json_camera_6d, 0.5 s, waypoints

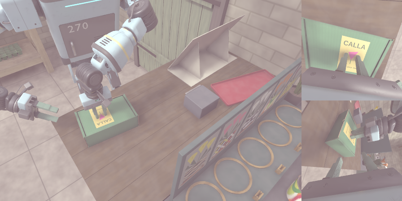R -378 56 787, 93 31 21, 36 -57 -74, 60. L -210 57 841, 1 69 72, -88 35 -32, 25. Base. Camera 736, 0 -69 -73
{"right": {"position": [-0.378, 0.056, 0.787], "rotation": [0.106, -0.764, 0.636, 0.360, -0.567, -0.741], "gripper": 0.060}, "left": {"position": [-0.210, 0.057, 0.841], "rotation": [0.471, 0.635, -0.613, -0.882, 0.345, -0.320], "gripper": 0.025}, "base": [0.000, 0.000, 0.000]}

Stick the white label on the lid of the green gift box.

{"right": {"position": [-0.377, 0.057, 0.787], "rotation": [0.115, -0.765, 0.634, 0.362, -0.562, -0.744], "gripper": 0.060}, "left": {"position": [-0.218, 0.040, 0.845], "rotation": [0.470, 0.634, -0.614, -0.883, 0.342, -0.322], "gripper": 0.025}, "base": [0.000, 0.000, 0.000]}
